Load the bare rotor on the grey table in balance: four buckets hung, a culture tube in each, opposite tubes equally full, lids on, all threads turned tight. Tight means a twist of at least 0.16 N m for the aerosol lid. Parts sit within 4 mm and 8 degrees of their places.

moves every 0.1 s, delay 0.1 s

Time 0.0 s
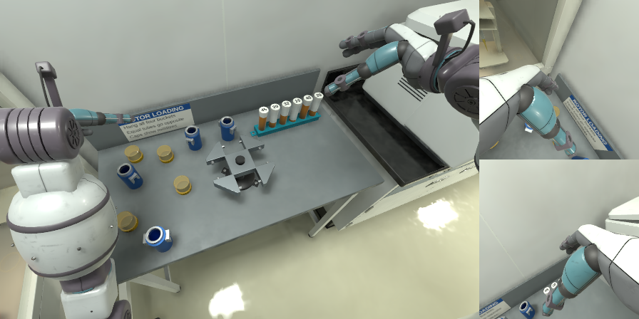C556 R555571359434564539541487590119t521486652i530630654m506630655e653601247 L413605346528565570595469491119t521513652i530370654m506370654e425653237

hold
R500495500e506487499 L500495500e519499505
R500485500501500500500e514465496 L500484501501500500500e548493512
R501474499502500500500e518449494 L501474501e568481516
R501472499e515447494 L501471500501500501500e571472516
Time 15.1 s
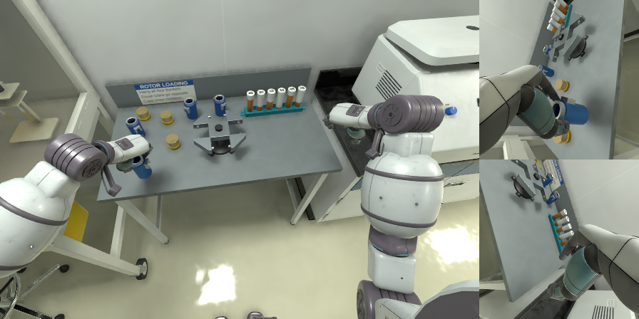C556 R581634368531591529431500572040t522517653i522599654m509554593e585653249 L416649350468592522443500418026t522475653i522410654m508446584e359618221

L543462514500496500500m501500496
L553478518500496500500
L558488520500496500500
L560495519500497500500m500498499
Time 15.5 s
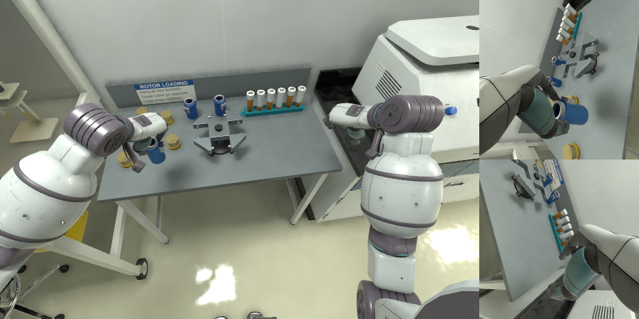C556 R581635368531591529431500572040t522517653i522599654m509554593e585653249 L434636356467592520448500415026t522475653i522410654m509446580e368624240

L560498519500497500500
L560498519500497500500
L560498519501497500500
L559498518501497500500
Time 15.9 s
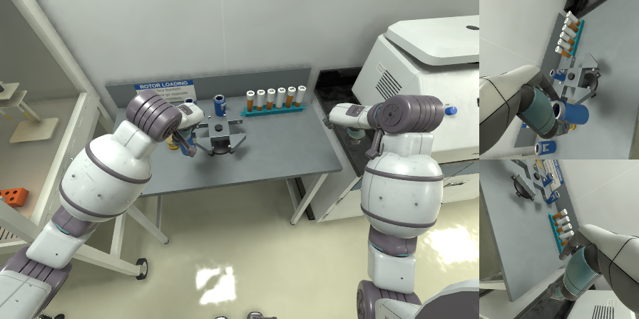C556 R581635368531591529431500572040t522517653i522599654m509554593e585653249 L459635364466592518452499412027t522475653i522410654m509444579e389634260

L556499517500497500500
L546498514500498500500
L533499510
L517499505
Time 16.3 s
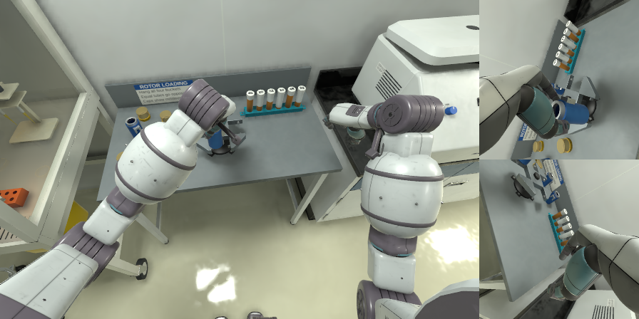C556 R581635367531591529431500572040t522517653i522599654m509554593e585653249 L481635372465592516456499410027t522475653i522410654m509444579e412637276

L504499501501500499500
hold
hold
hold
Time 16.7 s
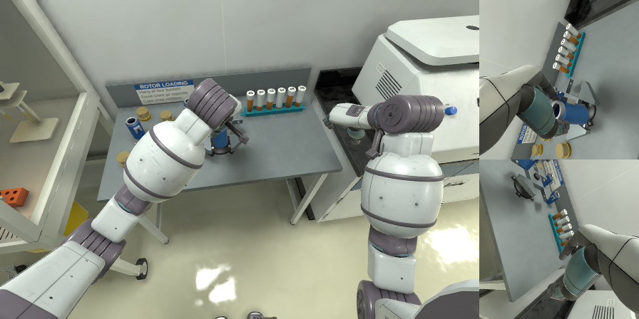C556 R581635368531591529431500572040t522517653i522599654m509554593e585653249 L483635372465592517456500410027t522475653i522410654m509444579e414637277

L501499500
L501500500500502500500
L499503500500505500500
L498506500500507500500
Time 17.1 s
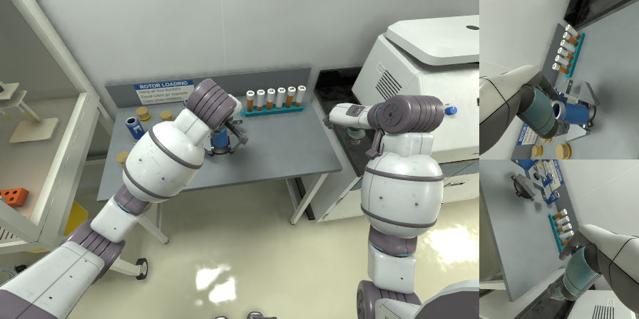C556 R581635368531591529431500572040t522517653i522599654m509554593e585653249 L483635372466592518454500411027t522475653i522410654m509444579e413637276

L498510500500506499500
L499515501500504499500
L500521500500502500500
L501525500
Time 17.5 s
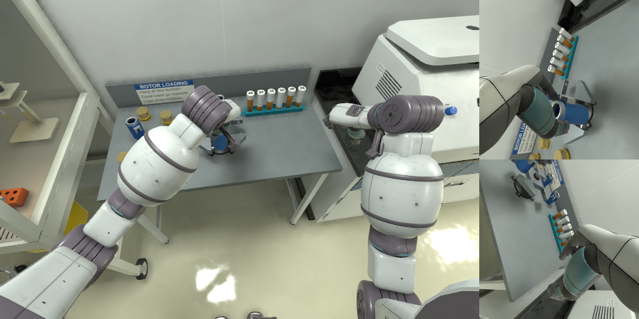C556 R581635368531591529431500572040t522517653i522599654m509554593e585653249 L482641373468592520448500415027t522475653i522410654m509444579e410638273

L501527500
L500525500
L500521499
L500517500
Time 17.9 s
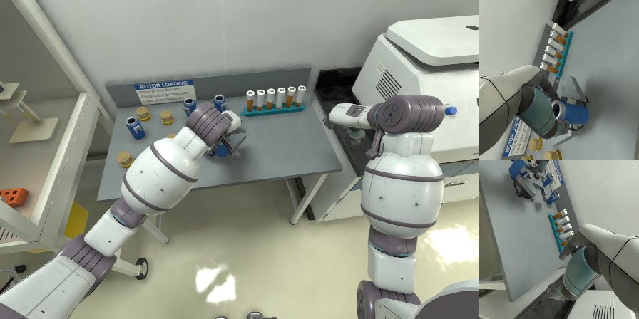C556 R581635367531591529431500572040t522517653i522599654m509554593e585653249 L482652373467592520447500415027t522475653i522410654m509444579e409640268

L500516500
L500513499
hold
hold
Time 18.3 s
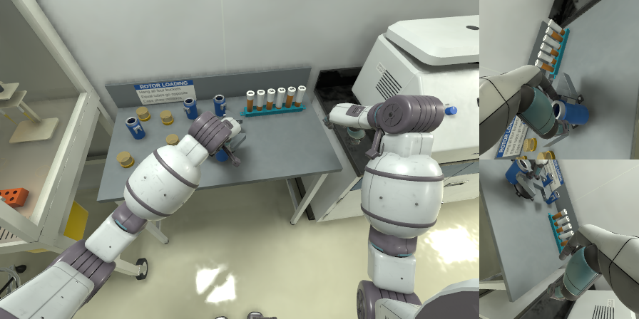C556 R581635368531591529431500572040t522517653i522599654m509554593e585653249 L482658373468592520447500415027t522475653i522410654m509444579e409642265

L500500500
hold
L500501500t501488498i502511498
Lt501500500i500501500
Lt500501500i500499500
hold
Lt500501500i500499500
hold
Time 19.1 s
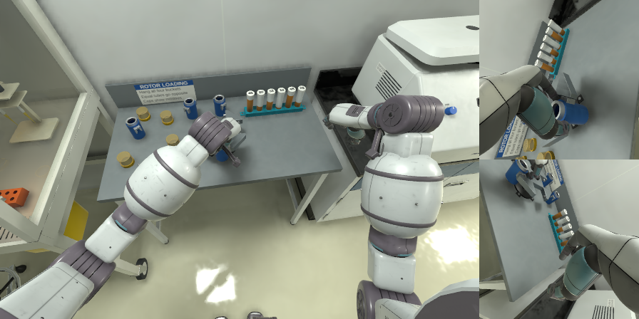C556 R581635368531591529431500572040t522517653i522599654m509554593e585653249 L482659373468592520447500415030t522477653i522408654m509444579e409642265

L500498500t500504500i500496500
L500495500t500504500
L499485501t500503500m500501502
L498470501500498500500t500501500m500501507
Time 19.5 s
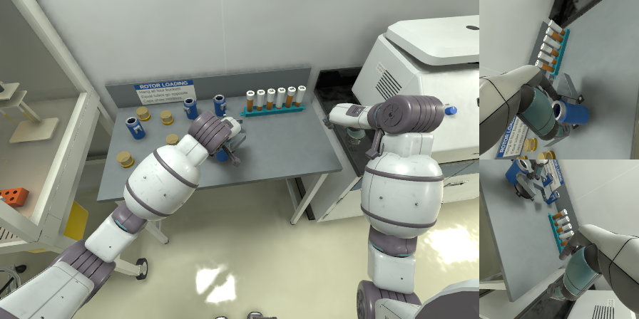C556 R581635368531591529431500572040t522517653i522599654m509554593e585653249 L482657373468592520447500415036t522480653i522404654m509444579e409642265

L487465505501496501500t500502500i500497500m500502509
L467473512501494501500t500503500i500496500m499501509
L449485519500494501500m499500506
L442494521500494501500m500499504
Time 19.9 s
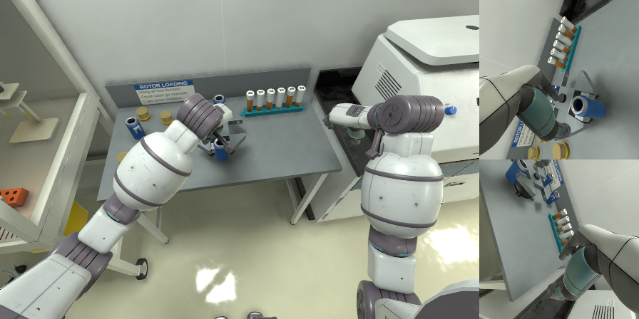C556 R581635368530591529431500572040t522517653i522599654m509554593e585653249 L473645376465592519453501412039t522483653i522401654m509446589e406639269

L441499522500494502500
L442501522501494502500
L442499522501494502500m500500501
L441500521501494501500e474486497
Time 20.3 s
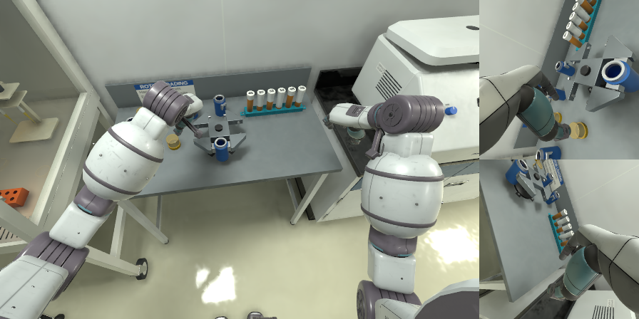C556 R581635368531591529431500572040t522517653i522599654m509554593e585653249 L448644385462591516461500408040t522484653i522400654m509445592e396634268

L441500522501494501500
L441500522501494501500
L441500522501494502500
L441500521500494502500
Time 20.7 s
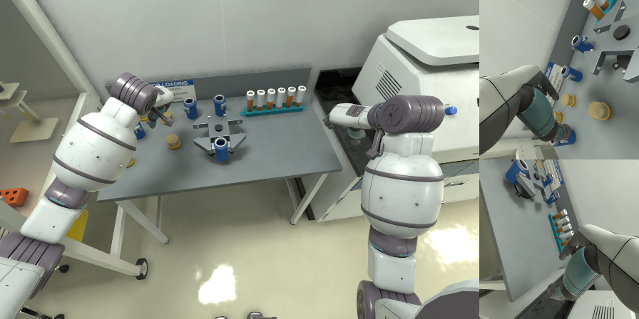C556 R581635368531591529431500572040t522517653i522599654m509554593e585653249 L422644394459590513469500405040t522484653i522400654m509445593e386628267

L442503521500494502500
L442507521501493502500
L451516518501493502500
L466525513501494502500
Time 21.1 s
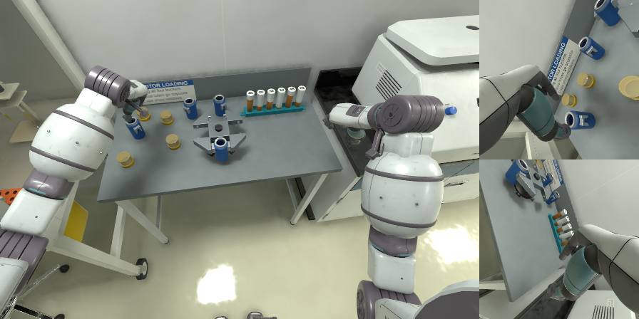C556 R581635368531591529431500572040t522517653i522599654m509554593e585653249 L397646402456589509478499402040t522484653i522400654m509445593e380623268

L482524508501496501500
L494513503
L500503500
hold
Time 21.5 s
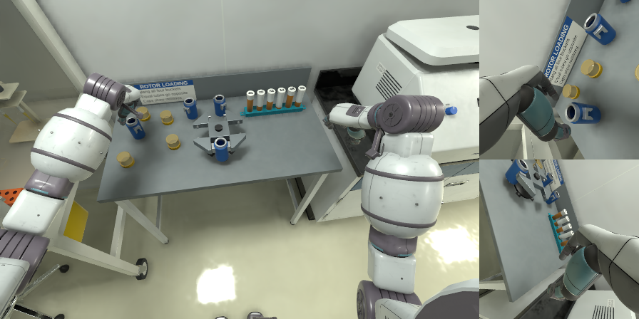C556 R581635367531591529431500572040t522517653i522599654m509554593e585653249 L390654405455589507483500401040t522484653i522400654m509445593e380623268

hold
hold
L500513500
L500525500t500498500i500502500
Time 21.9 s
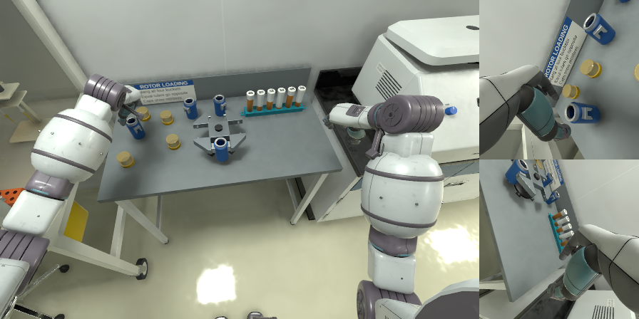C556 R581635368531591529431500572040t522517653i522599654m509554593e585653249 L390654405455589508483500401040t522484653i522400654m509445593e380624268

L501529500t500495500i500505500
L500521500
L500513500t500496500i500504500
Lt500496500i500504500
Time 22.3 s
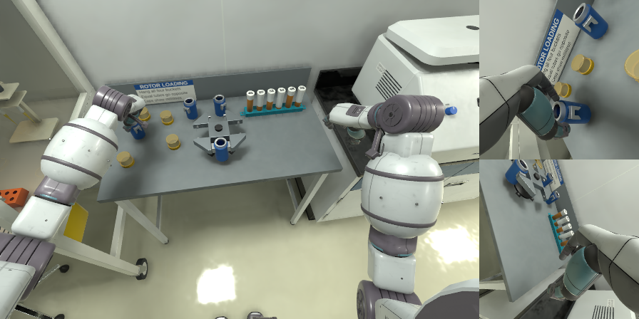C556 R581635367531591529431500572040t522517653i522599654m509554593e585653249 L390665405455589507483500401034t522480653i522405654m509445593e382626266

Li500504500
Lt500501500i500504500
Lt500502500i500504500
Lt500496500i500503500
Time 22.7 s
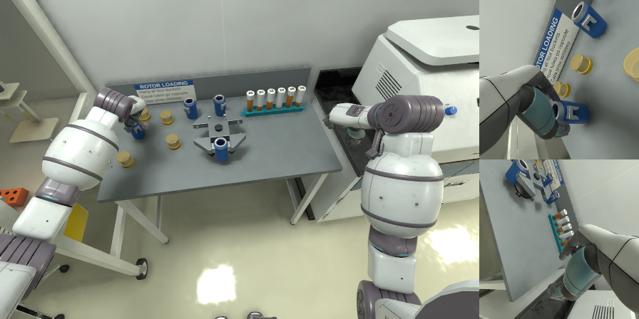C556 R581635368531591529431500572040t522517653i522599654m509554593e585653249 L390665405455589508483500401031t521479653i522409655m509445593e383627266

Lt501486498i502511498m500500497
Lt502478496i503519496m500501496
L500497500t502476495i503522495m500500496
L500483499500503501500t502476495i503523495m500500496
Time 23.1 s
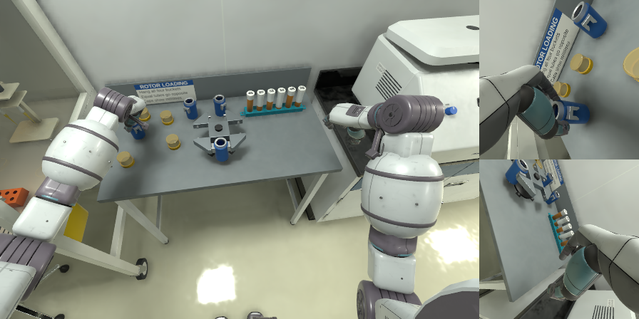C556 R581635368531591529431500572040t522517653i522599654m509554593e585653249 L390665405455589508483500401028t522476653i522411654m509446590e383626266

L501465499500505501500m500500496
L506449498500509500500t501476495m500500496
L515445495500512499500m500500496
L528450492500514500500e484483504
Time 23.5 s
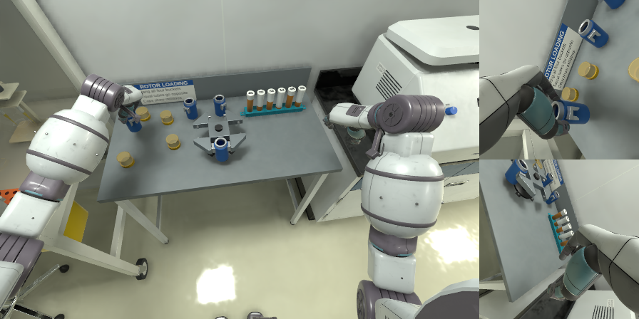C556 R581634367531591529431500572040t522517653i522599654m509554593e585653249 L392650404455588512473500404027t522476653i522411655m509446584e379623267

L541461489499515500500m500500496
L551477487499514500500
L558488486499513499500
L560497485499512499500t502475495m500499498
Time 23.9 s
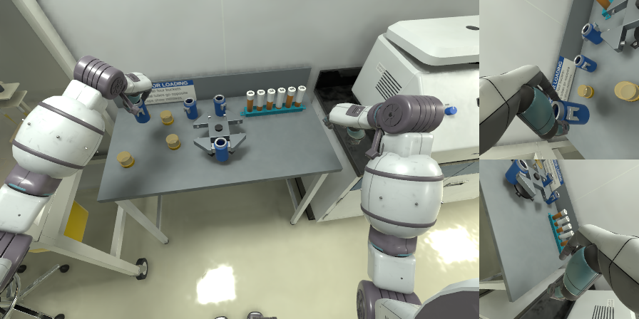C556 R581635368531591529431500572040t522517653i522599654m509554593e585653249 L410636400458588522454500411027t521476653i522411655m509445580e374618268

L560498486500511499500
L559499486500511500500
L559499485499511500500
L558499486499511500500
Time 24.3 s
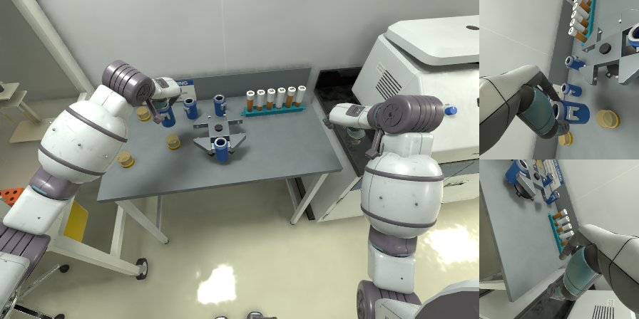C556 R581635368531591529431500572040t522517653i522599654m509554593e585653249 L435636395462588528440500420028t521476653i522411655m509444579e380622271

L555500487500511499500
L544500489500509499500
L532499491500506499500
L517499496
